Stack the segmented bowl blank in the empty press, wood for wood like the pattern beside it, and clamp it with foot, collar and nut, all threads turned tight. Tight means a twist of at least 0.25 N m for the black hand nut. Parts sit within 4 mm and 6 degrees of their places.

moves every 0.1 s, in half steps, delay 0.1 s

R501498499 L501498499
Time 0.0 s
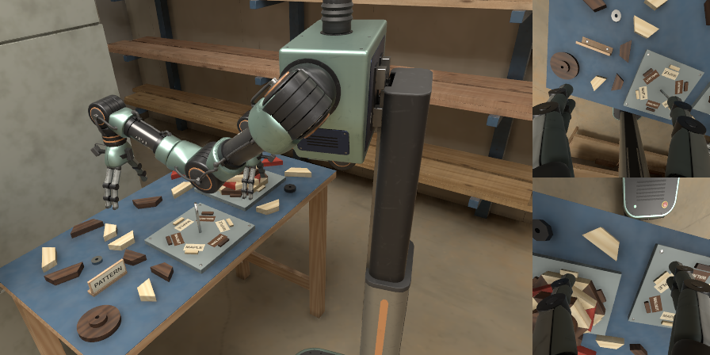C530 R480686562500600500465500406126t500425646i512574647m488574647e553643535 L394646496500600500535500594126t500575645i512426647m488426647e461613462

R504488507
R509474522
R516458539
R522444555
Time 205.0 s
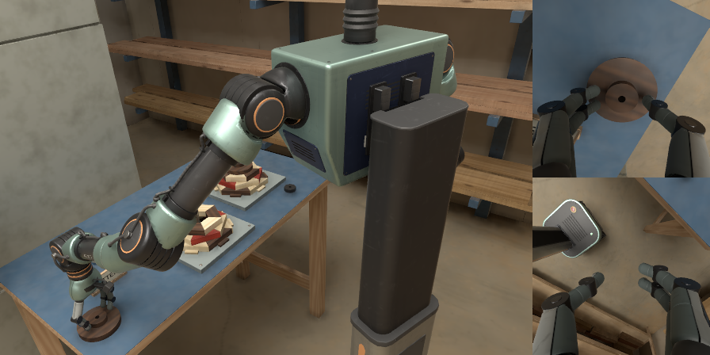C530 R562673559500600500495500600047t500467646i512532647m488532647e615638504 L375709440500600500465500406049t500534646i512467647m488467647e438620403

L503500500500500500500t500499500i500501500m500501500
Lt500494499i500505499m500505499
Lt500489498i500508499m500508499
Lt500488497i500509498m500509498
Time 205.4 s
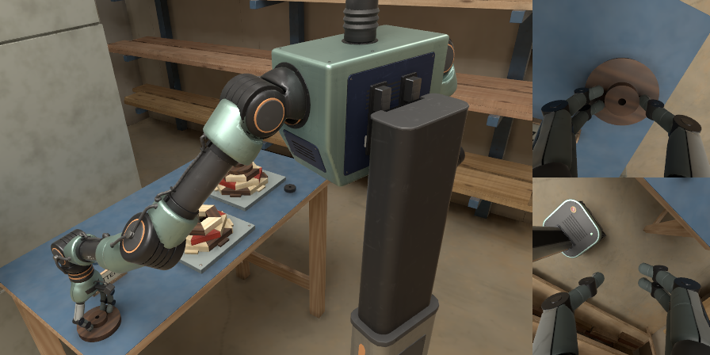C530 R562673559500600500495500600047t500467646i512532647m488532647e615638504 L375710441500600500465500406044t500531645i512470646m488470646e438621404

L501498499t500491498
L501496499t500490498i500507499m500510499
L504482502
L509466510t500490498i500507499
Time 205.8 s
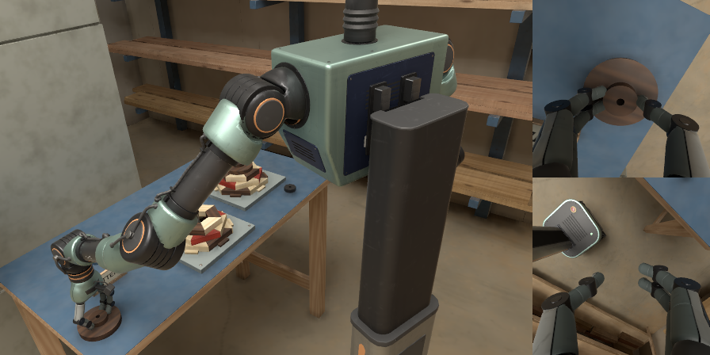C530 R562673559500600500495500600047t500467646i512532647m488532647e615638504 L375709441500600500465500406040t500529645i512472646m488471647e438620403

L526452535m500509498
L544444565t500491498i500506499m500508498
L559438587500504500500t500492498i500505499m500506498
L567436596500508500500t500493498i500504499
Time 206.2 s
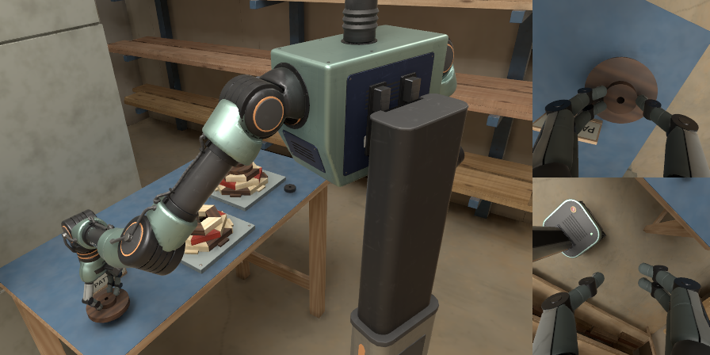C530 R562672559500600500495500600047t500467646i512532647m488532647e615638504 L383698454500600500464500407039t500529645i512472646m488472647e440621400

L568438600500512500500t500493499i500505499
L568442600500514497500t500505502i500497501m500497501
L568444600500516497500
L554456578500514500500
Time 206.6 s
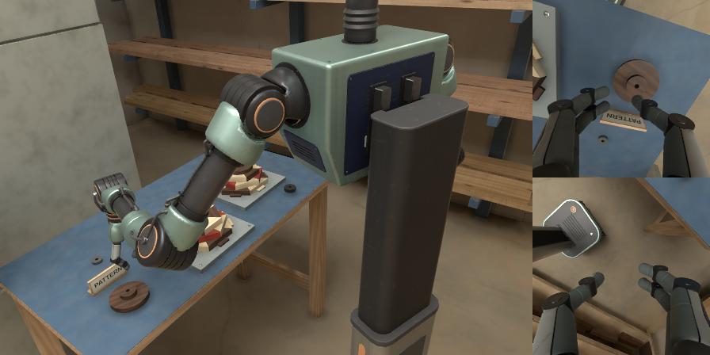C530 R562673559500600500495500600047t500467646i512532647m488532647e615638504 L398685476500600500454500411035t500526645i512474646m488475646e445628412

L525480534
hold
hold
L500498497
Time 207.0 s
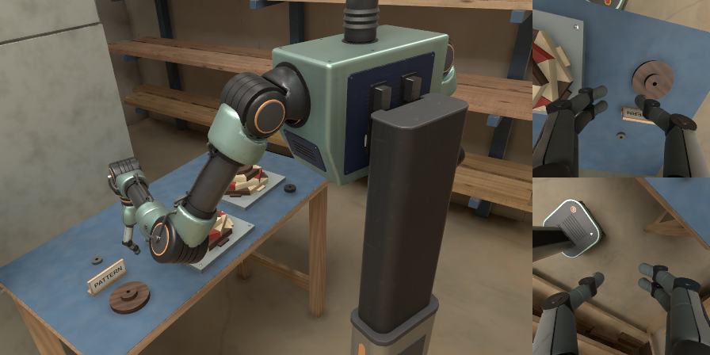C530 R562673559499600500495500600047t500467646i512532647m488532647e615638504 L401682480500600500452499412038t500528646i512473647m488474646e447630415

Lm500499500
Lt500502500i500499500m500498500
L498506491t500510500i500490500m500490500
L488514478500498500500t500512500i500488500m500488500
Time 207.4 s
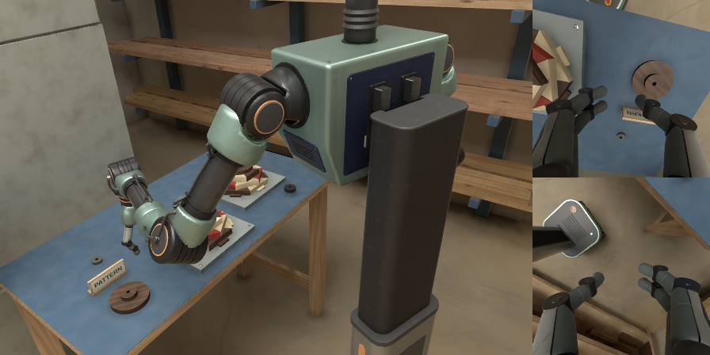C530 R562673559500600500495500600047t500467646i512532647m488532647e615638504 L401683480500600500452500412043t500531646i512471647m488471646e447630415

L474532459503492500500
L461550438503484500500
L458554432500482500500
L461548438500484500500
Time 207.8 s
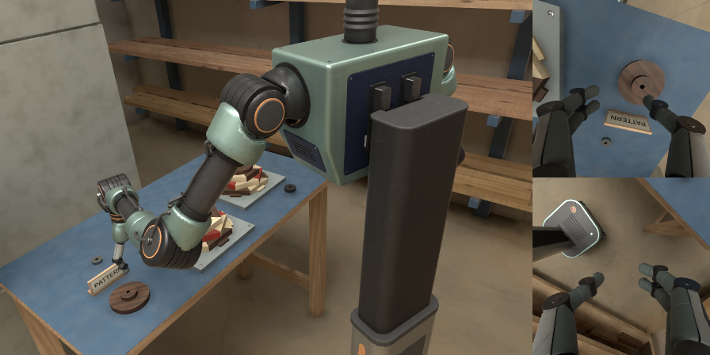C530 R562673559499600500495500600047t500467646i512532647m488532647e615638504 L393693469500600500461500408061t500540646i512461647m488461646e444626408

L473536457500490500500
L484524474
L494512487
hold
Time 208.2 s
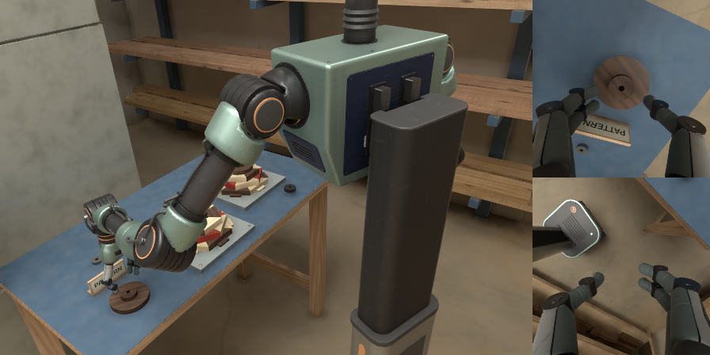C530 R562673559500600500495500600047t500467646i512532647m488532647e615638504 L389699462501600500465501406062t500540646i512461647m488461646e443625406

hold
L501510499500500503500
L501526499
L503538497499500501500
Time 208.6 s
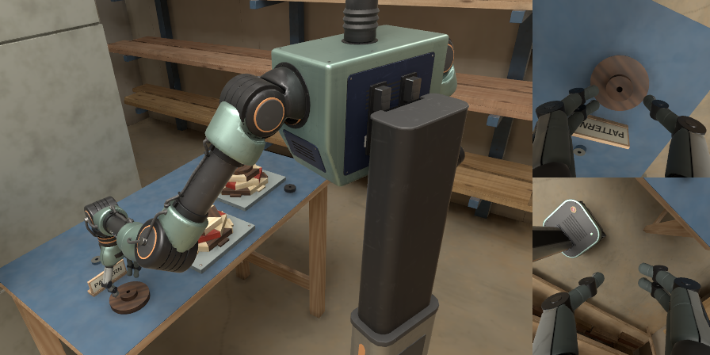C530 R562673559499600500495500600047t500467646i512532647m488532647e615638504 L388702462500600500465500406062t500540646i512461647m488461646e444626407

L503542497t500496500i500504500m500504500
L501532499t500488500i500511500m500512500
L501520499t500496500i500503500m500503500
L501508499t500498500i500502500m500502500
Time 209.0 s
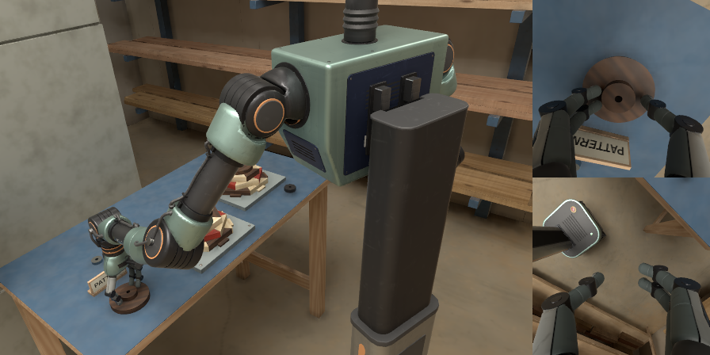C530 R562673559500600500495500600047t500467646i512532647m488532647e615638504 L388710462500600499465499406048t500533646i512467647m488468647e446628411

Lt500499500i500501500m500501500
Lt500493499i500504500m500505500
Lt500489498i500507499m500508499
Lt500488497i500509498m500509498
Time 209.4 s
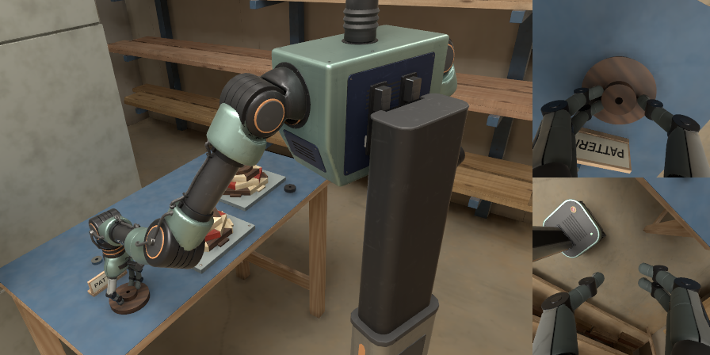C530 R562673559500600500495500600047t500467646i512532647m488532647e615638504 L388710462499600500465499406042t500529645i512469646m488470646e446628411

hold
Lt500490498i500509499m500509499
Lm500508499
L501498499
L500500497i500508499
Lt500491498i500507499m500506499
Lt500492498i500506499
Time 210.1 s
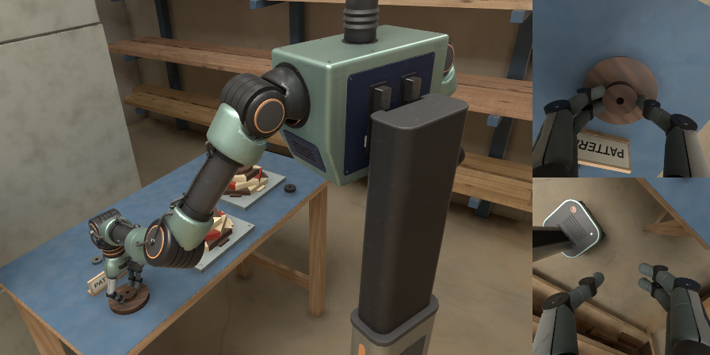C530 R562673559499600500495500600047t500467646i512532647m488532647e615638504 L388710462499600500465499406040t500528645i512471646m488472646e445628411

Lt500493498i500505499m500505499
hold
L501490499t500494498
L501476499
L511456512t500493498
L525440534501502499500
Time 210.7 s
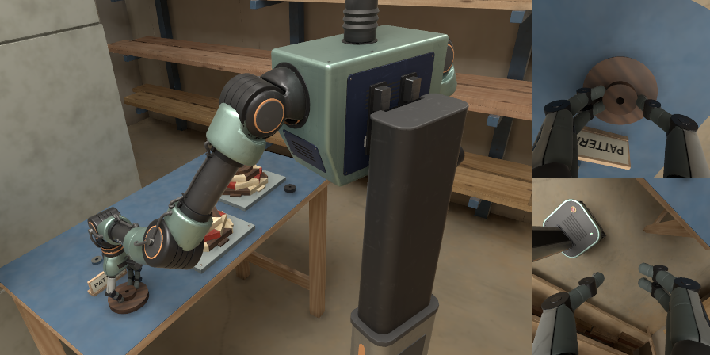C530 R562673559500600500495500600047t500467646i512532647m488532647e615638504 L388707462499600500465499406040t500529645i512471646m488471646e445628409

L541432558501506499500t500491498i500506499m500506499
L552432577500508500500
L559432590500508500500
L560434591500510500500
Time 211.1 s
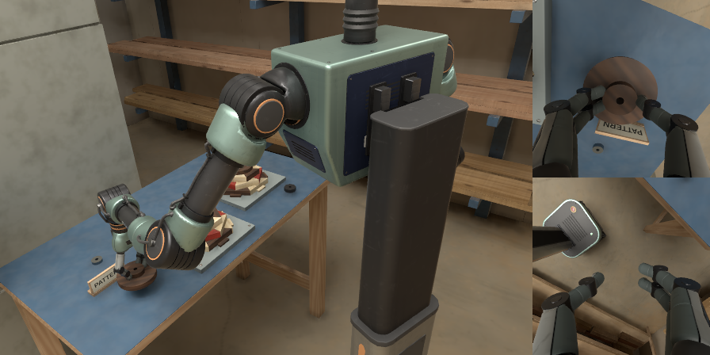C530 R562673559500600500495500600047t500467646i512532647m488532647e615638504 L399691478500600500460500408040t500528645i512471646m488471647e448631415

L561434593500510500500
L561438593500510500500
L561442593500512500500
L563446597500512500500
